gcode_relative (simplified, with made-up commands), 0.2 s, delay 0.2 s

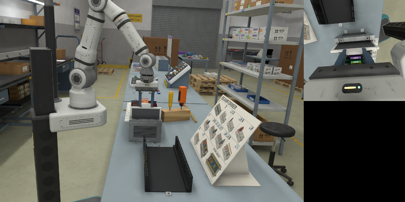R 322 -260 198, 0 0 -100, -91 42 0, 49. Base. Camera -250 -1379 549, 46 85 -26, 88 -46 5

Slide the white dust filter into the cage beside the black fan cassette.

G91 G1 X-0.7 Y-0.6 Z-18.0 A0.0 B0.0 C0.0 S39.4
